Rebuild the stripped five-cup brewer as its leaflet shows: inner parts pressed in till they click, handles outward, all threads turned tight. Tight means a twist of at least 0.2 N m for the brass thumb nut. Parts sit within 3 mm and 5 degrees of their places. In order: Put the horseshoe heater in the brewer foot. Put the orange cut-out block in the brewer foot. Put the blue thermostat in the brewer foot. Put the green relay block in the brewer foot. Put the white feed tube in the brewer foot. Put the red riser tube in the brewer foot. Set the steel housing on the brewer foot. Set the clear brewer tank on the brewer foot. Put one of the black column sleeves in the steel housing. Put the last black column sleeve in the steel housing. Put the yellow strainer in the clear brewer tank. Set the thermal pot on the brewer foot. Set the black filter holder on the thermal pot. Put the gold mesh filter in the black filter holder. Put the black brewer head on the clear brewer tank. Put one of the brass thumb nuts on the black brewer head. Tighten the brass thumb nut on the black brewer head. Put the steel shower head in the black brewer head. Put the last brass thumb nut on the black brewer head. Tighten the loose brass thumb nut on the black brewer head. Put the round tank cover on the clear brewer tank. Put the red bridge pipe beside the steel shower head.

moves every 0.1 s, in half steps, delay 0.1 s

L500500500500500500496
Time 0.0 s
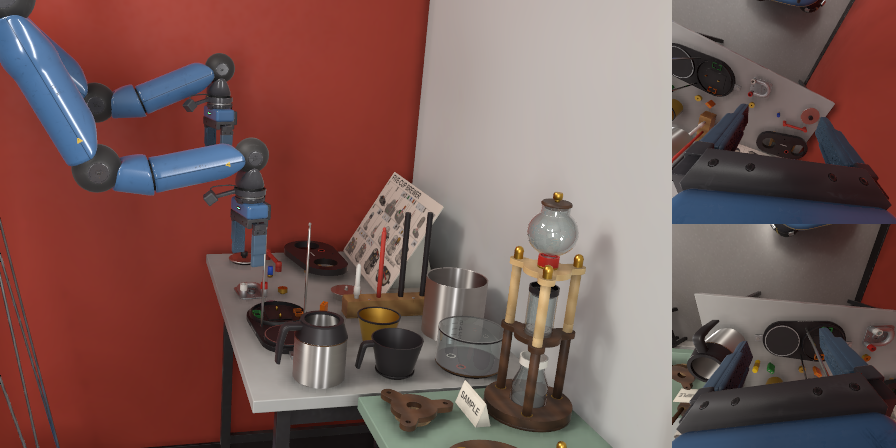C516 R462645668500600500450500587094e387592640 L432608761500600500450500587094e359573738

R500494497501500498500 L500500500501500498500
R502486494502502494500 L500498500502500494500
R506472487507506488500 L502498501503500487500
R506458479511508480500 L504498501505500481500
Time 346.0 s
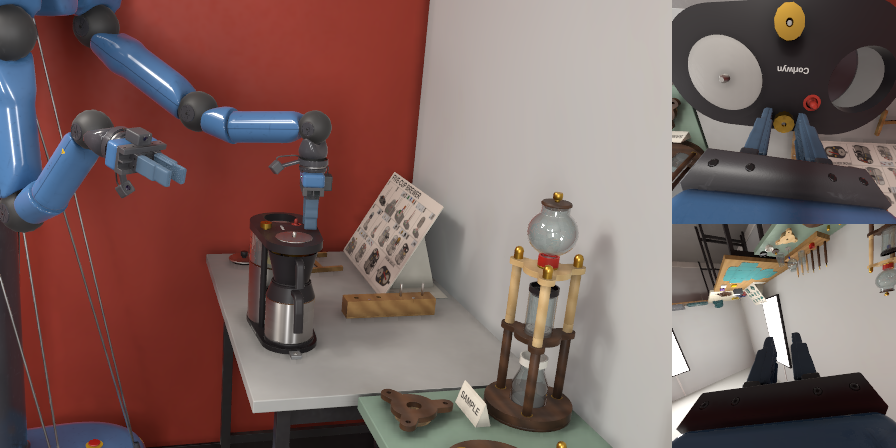C516 R438581582578521440561500579023e344620654 L495632695500600501488499599034e423574731

L500498500498394499500
L500500500500394500500
L498500499500394500500
L498498499498394499500
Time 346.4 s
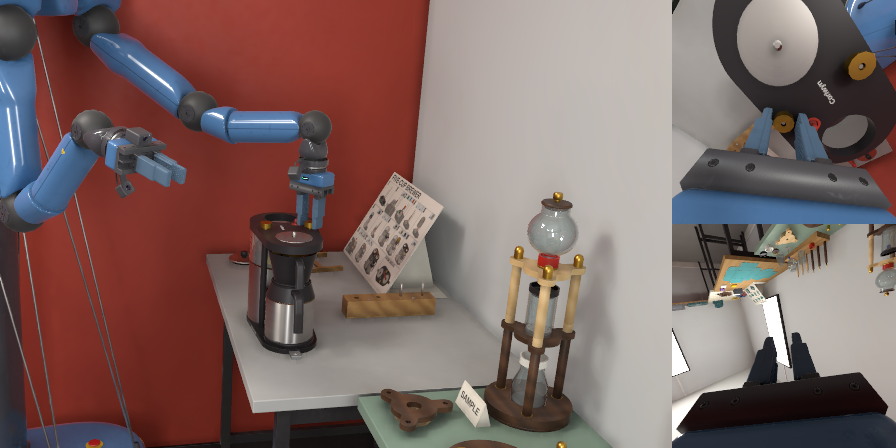C516 R438581582578521440561500579023e344620654 L495632695500600501420500560034e423574731

L500500500498396499500
L499500502500396500500
L499500502500418500500
L500500500500460500500
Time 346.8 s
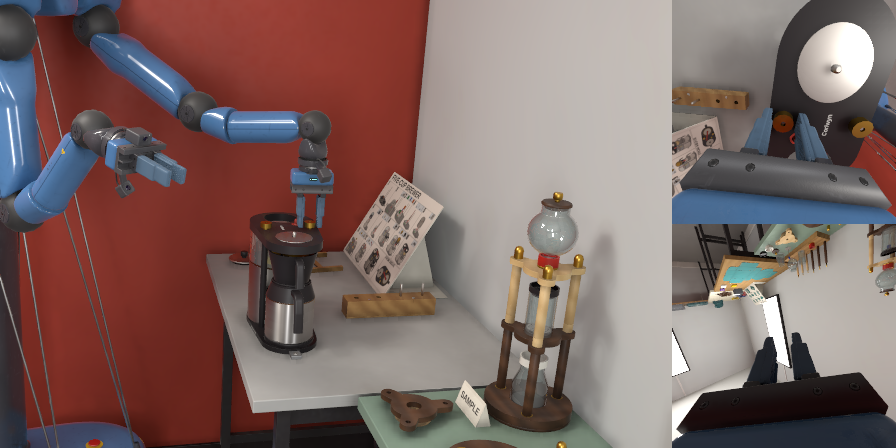C516 R438581582578521440561500579023e344620654 L495632695500600501403500477034e423574731

hold
L500498500
L500498500500500500493
hold
L500498500500500500493
hold
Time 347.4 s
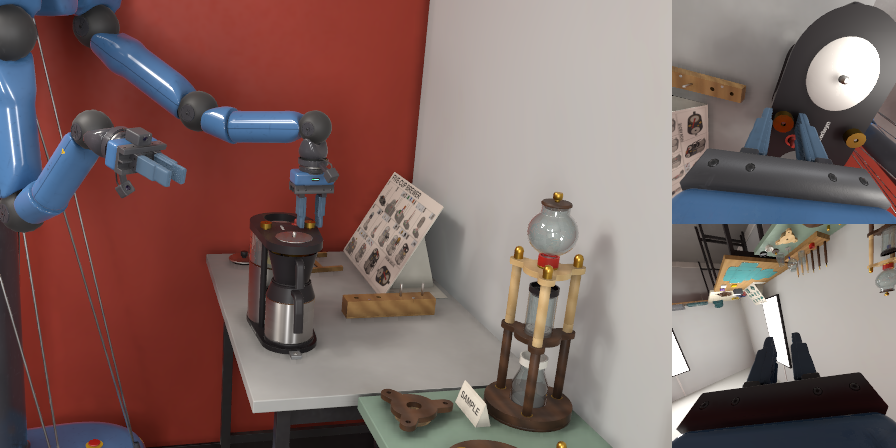C516 R438581582578521440561500579023e344620654 L495632695500600501406500467034e423573730

L500500500500502500493
L497500500500502500493
hold
hold
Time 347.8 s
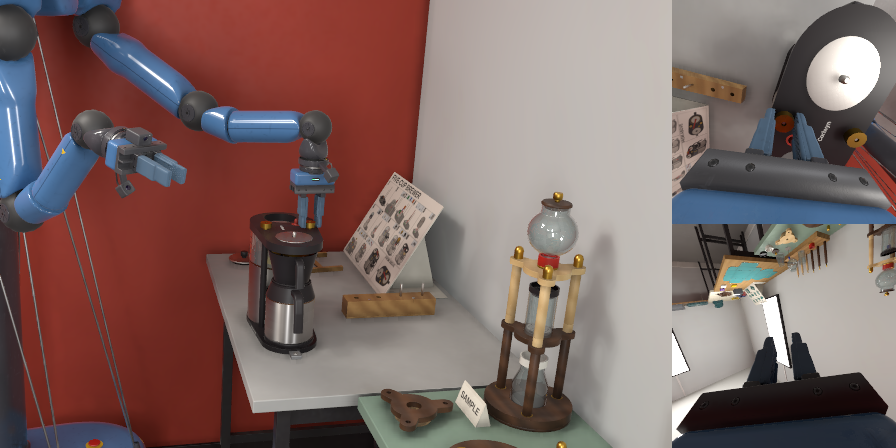C516 R438581582578521440561500579023e344620654 L495632695500600501405501468027e423573731

hold
hold
L498500499500524500500
L498500499500568500500
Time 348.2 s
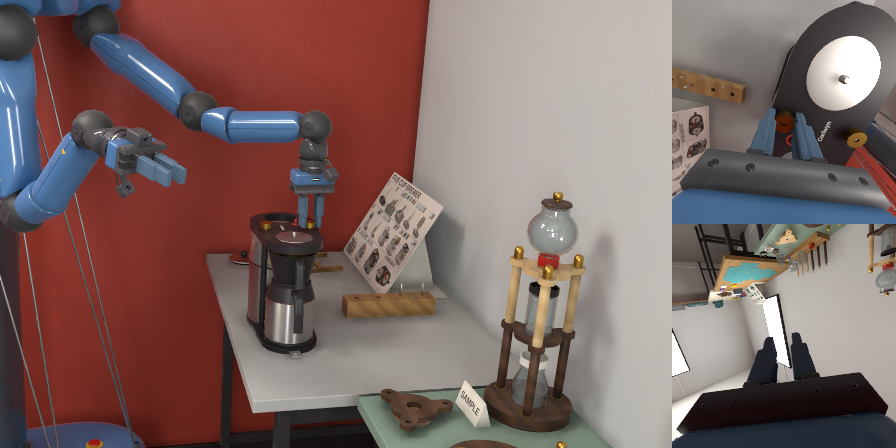C516 R438581582578521440561500579023e344620654 L495632695500600501405501470026e423574731

L498500499500598500500
L497500500500606500500
L497500500500608500500
L497500500502608501500
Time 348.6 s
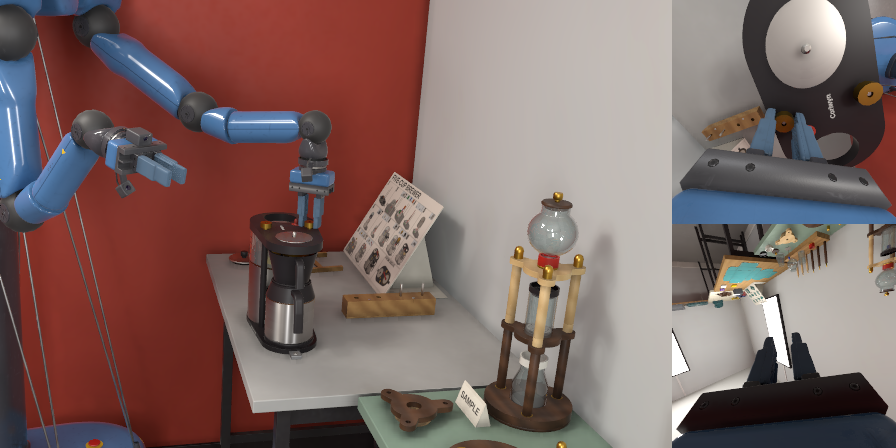C516 R438581582578521440561500579023e344620654 L495632695501600500405501531026e423574731

L498500499502608501500
L498500499502608501500
L498500499502608501500
L497500500502610501500
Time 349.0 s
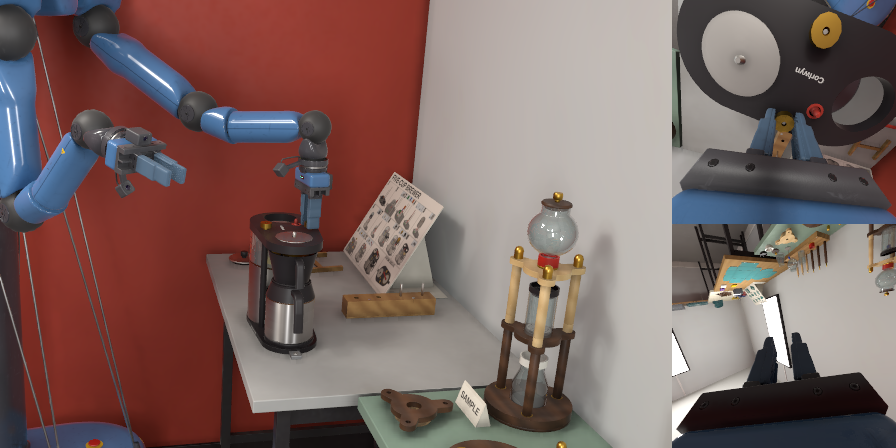C516 R438581582578521440561500579023e344620654 L495632695501600500467500595026e423574731

L497500500502610501500
L497500500502608501500
L498500499502608501500
L498500499502608501500
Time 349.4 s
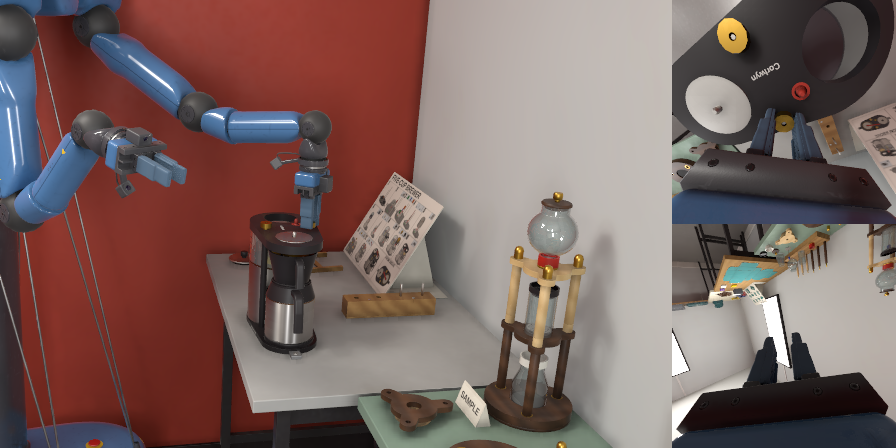C516 R438581582578521440561500579023e344620654 L495632695500600500548500588026e423574731

L498500499500608500500
L498500499500608500500
L498500499500608500500
L498500499500608500500
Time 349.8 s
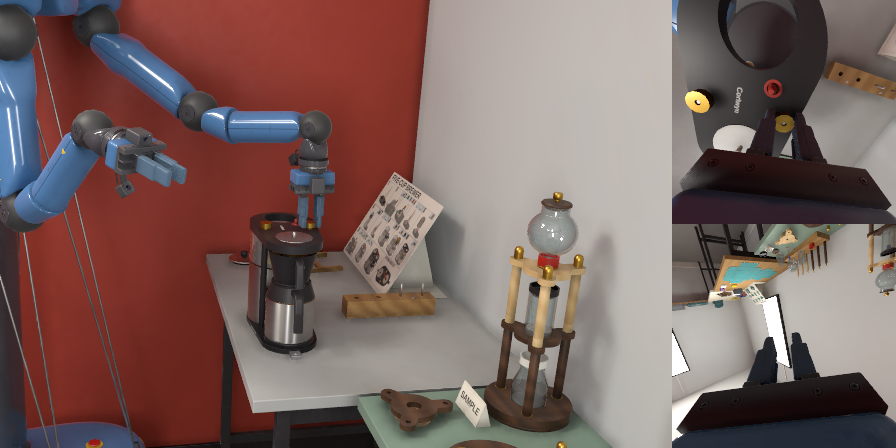C516 R438581582578521440561500579023e344620654 L495632695500600500594500535026e423574731

L498500499500608500500
L498500499500608500500
L498500499501596498500
L498500499501576498500
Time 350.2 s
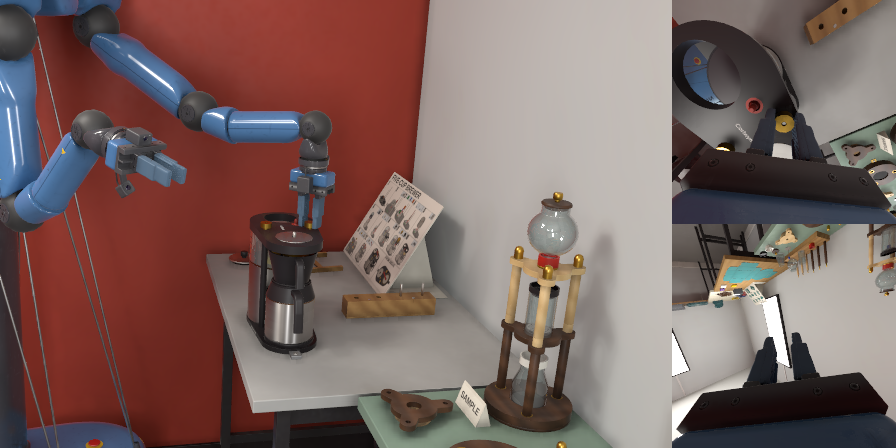C516 R438581582578521440561500579023e344620654 L495632695500600500589500455026e423574731

L499500502500554500500
L499500502500536500500
L500500500500522500500
L500500500
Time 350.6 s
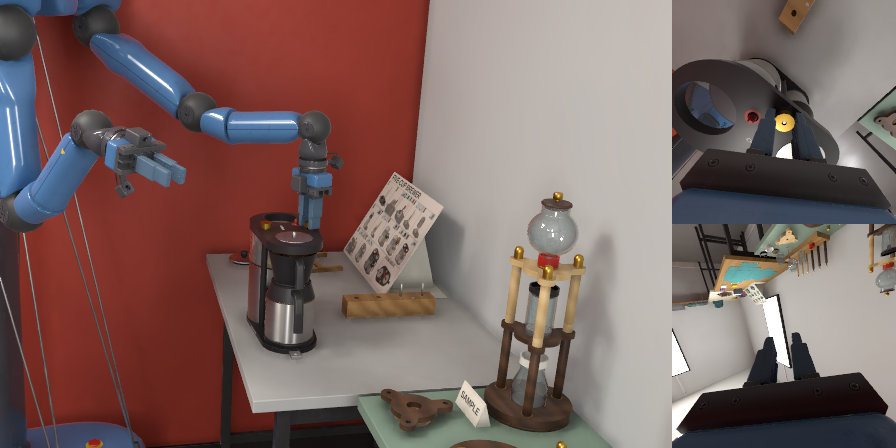C516 R438581582578521440561500579023e344620654 L495632695501600500561500421026e423574731

hold
L500500500500502500492
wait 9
L502502501
hold
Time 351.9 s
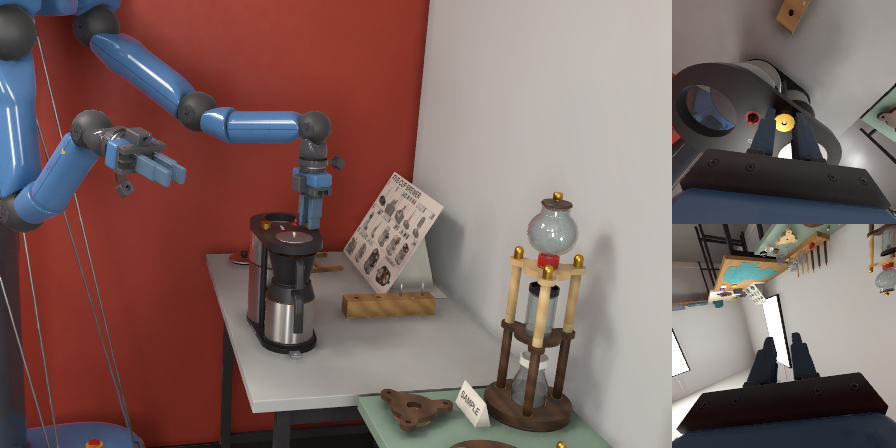C516 R438581582578521440561500579023e344620654 L495632695500600500559500419025e423574731

hold
hold
L502502501500520500500
L502502501500536500500
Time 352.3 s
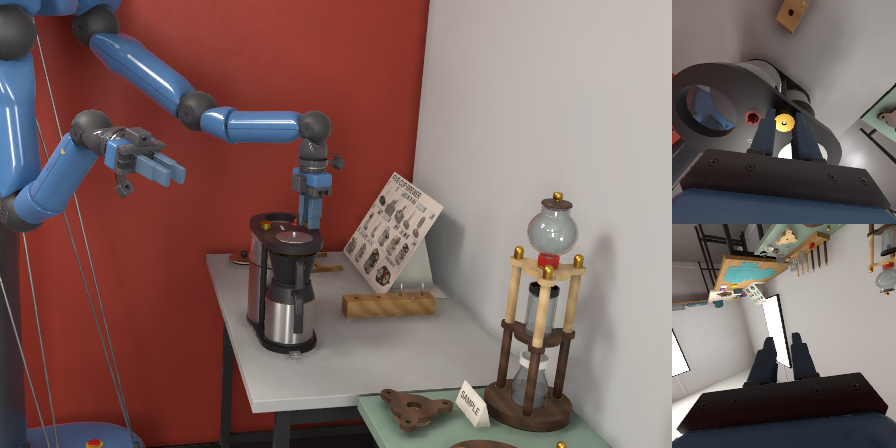C516 R438581582578521440561500579023e344620654 L495632695500600500559500419025e423574731

L500502500500528500500
hold
hold
hold
L500502500500524500500
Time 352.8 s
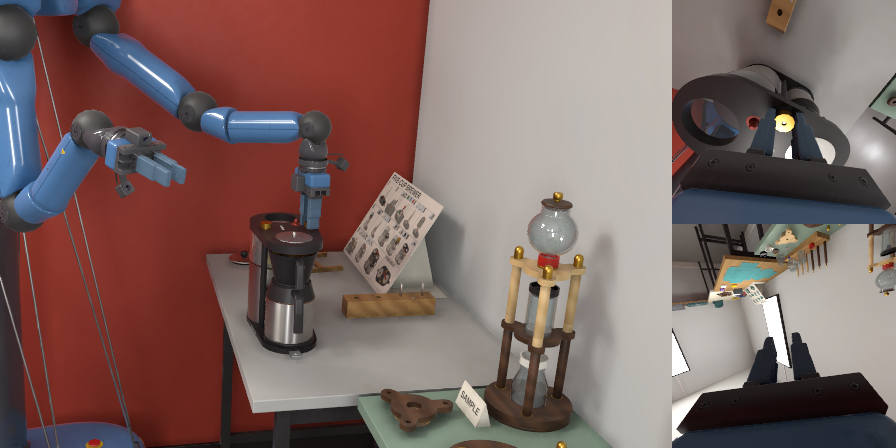C516 R438581582578521440561500579023e344620654 L495632695500600500545500411025e423574731

L500502500500540500500
L500502500500530500500
hold
hold
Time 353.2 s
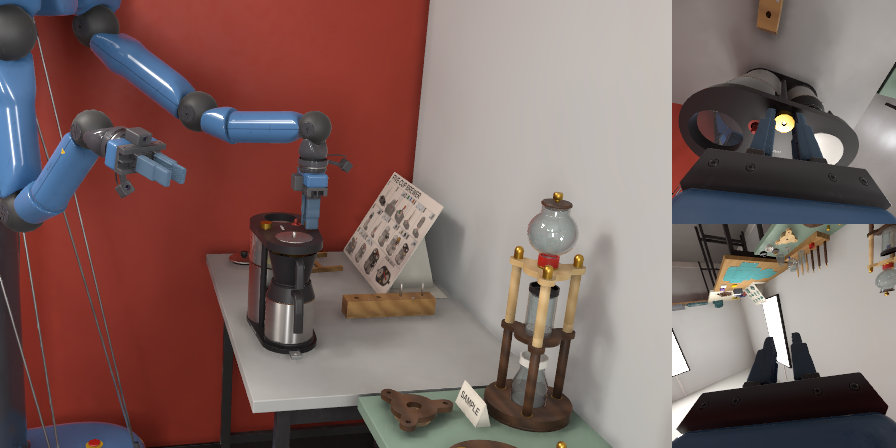C516 R438581582578521440561500579023e344620654 L495632695500600500531500405026e423574731

L500500500500504500510
L500500500500504500509
hold
hold
hold
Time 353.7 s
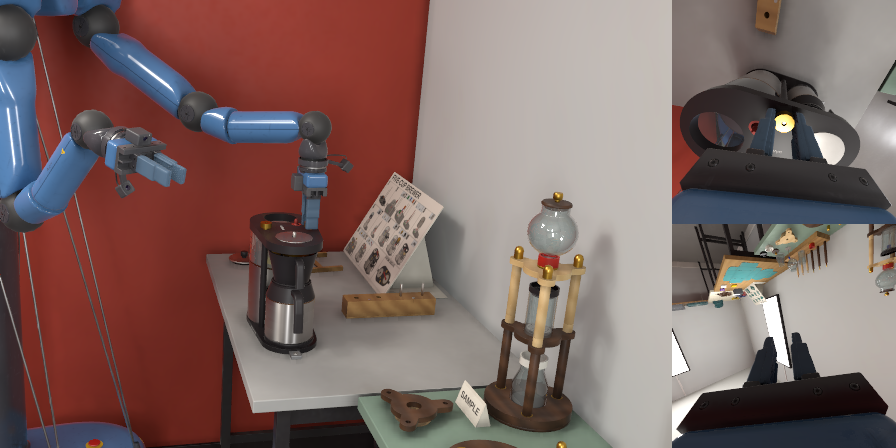C516 R438581582578521440561500579023e344620654 L495632695500600500528500404028e423574731

L500500500
hold
hold
L499490502
L499480502500498500503
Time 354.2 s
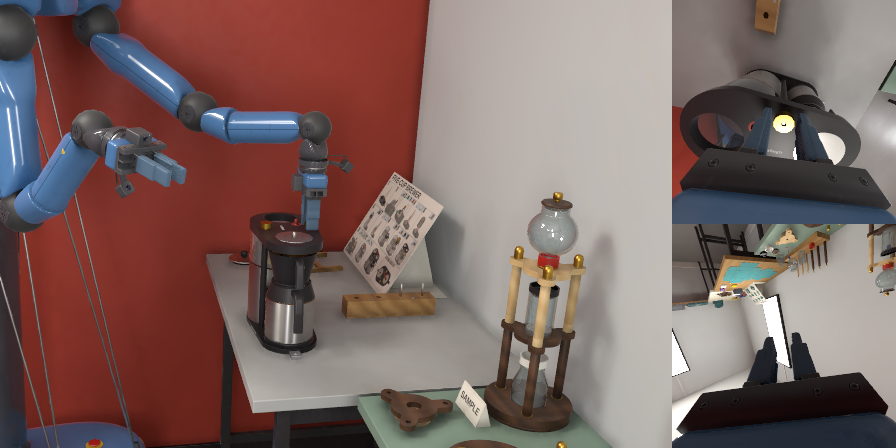C516 R438581582578521440561500579023e344620654 L495632695500600500527500404035e423574731

L500470503
L502464510502496501500
L505470522500488503500
L508482537497480503500
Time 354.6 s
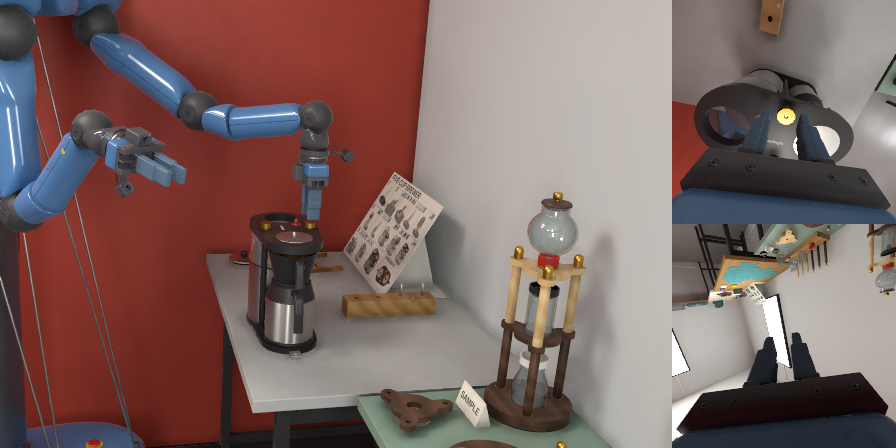C516 R438581582578521440561500579023e344620654 L495626696500600500529500404038e424573731

L512502553496472505500
L515516561498468506500
L517524565498466506500
L519524566496464505500
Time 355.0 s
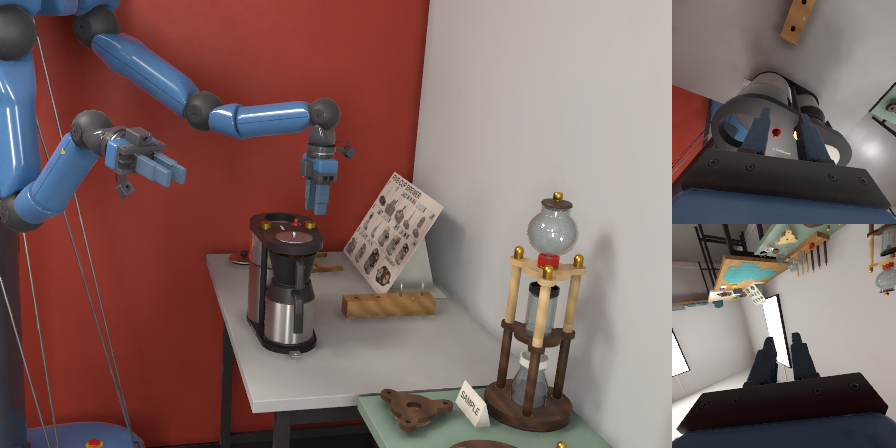C516 R438581582578521440561500579023e344620654 L498626707497600498547500412038e426574737

L516526567496464505500
L516526567496464505500
L517524565496464505500
L519524566495464503500
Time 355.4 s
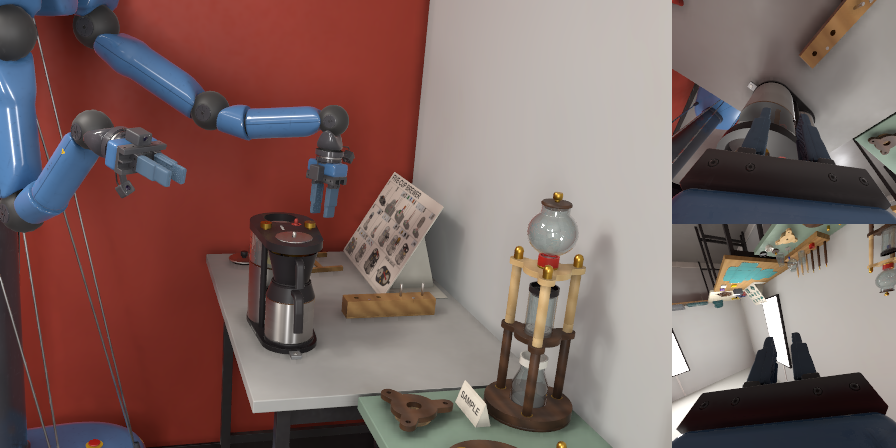C516 R438581582578521440561500579023e344620654 L503632723494600493572500431038e428575746

L519524566495464503500
L517524565495464503500
L511520566495464503500
L504516565493464502500
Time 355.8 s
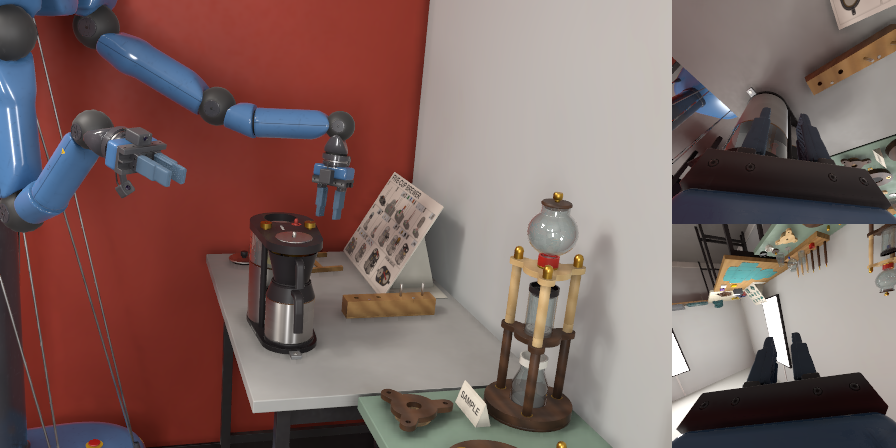C516 R438581582578521440561500579023e344620654 L507638738493599488588500453038e431573754

L492512565494464501500
L482510565494466501500
L476508565493466502500
L473504566493464502500
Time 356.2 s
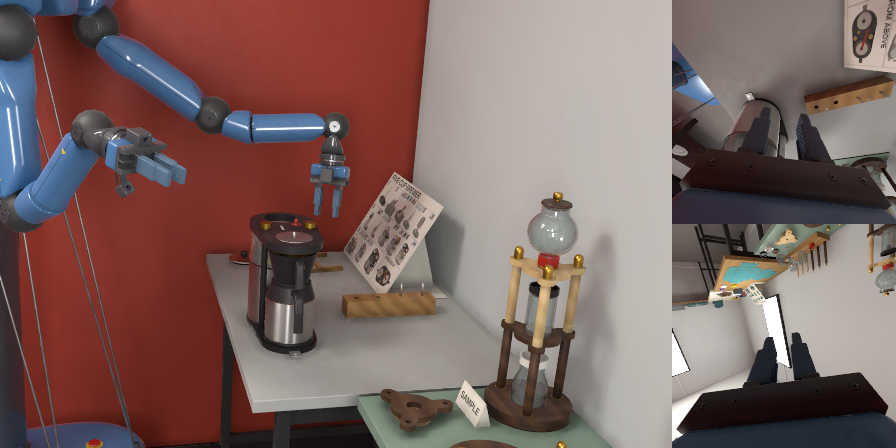C516 R438581582578521440561500579023e344620654 L505640750496598482597499476038e427581764

L470504566494464501500
L470504566494464501500
L470504566493464499500
L472504567493464499500
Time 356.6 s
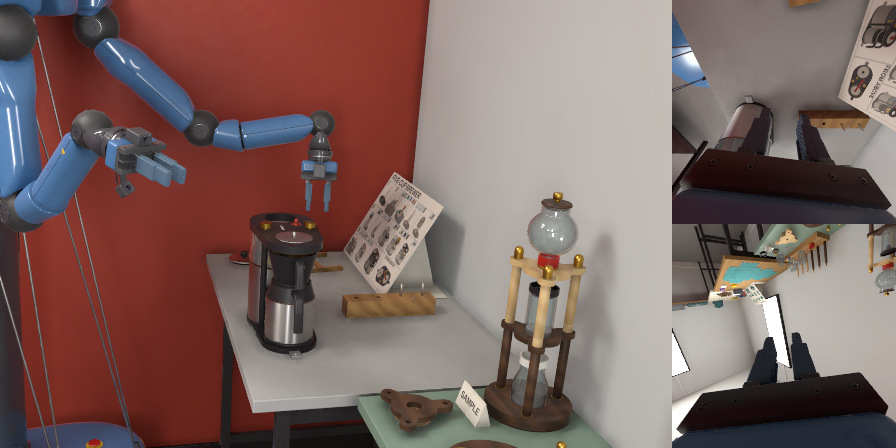C516 R438581582578521440561500579023e344620654 L499641765501597477600500503038e419591772

L472504567493466499500
L472504567494466498500
L470508563494464498500
L468512559494464498500
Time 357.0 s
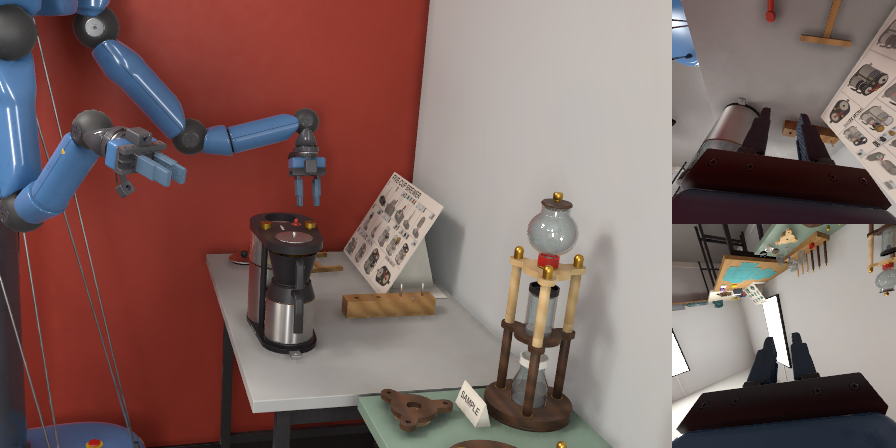C516 R438581582578521440561500579023e344620654 L492642782511596473594499534038e410598779

L464520551494464498500
L461530543494464498500
L455538533495464496500
L452542528495464496500
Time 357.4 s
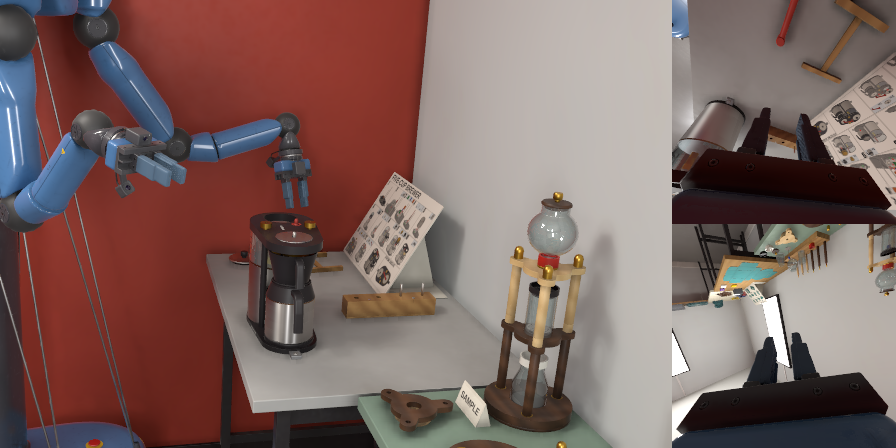C516 R438581582578521440561500579023e344620654 L484648793520594472581500558038e399605782

L450544527495464496500
L450544527497464495500
L450546527497466495500
L452546528497466495500
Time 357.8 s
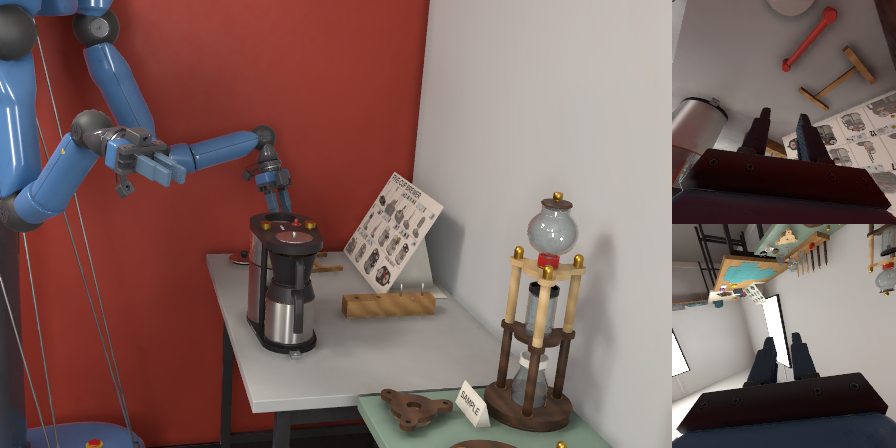C516 R438581582578521440561500579023e344620654 L473657799531592476562499578038e384613780

L452544528497464495500
L452544528497464495500
L449546528498464493500
L451546530498464493500
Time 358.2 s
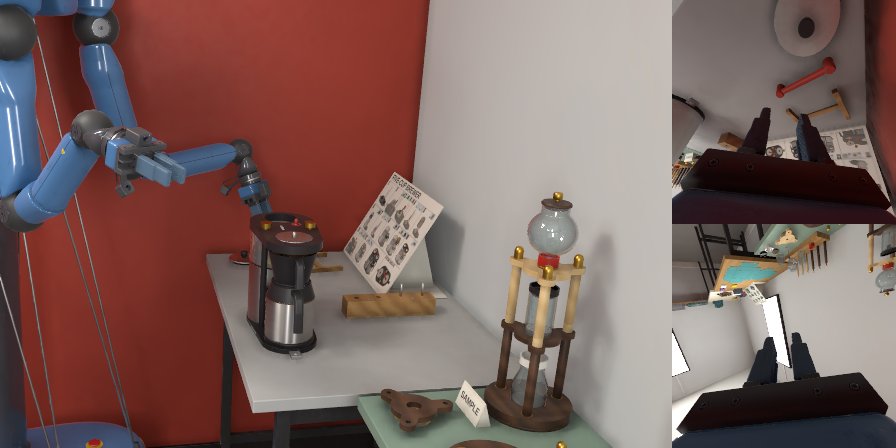C516 R438581582578521440561500579023e344620654 L462668805540590484538500592038e371618776

L451546530498464493500
L451544530499466494500
L454538525499468494500
L461532523499472494500
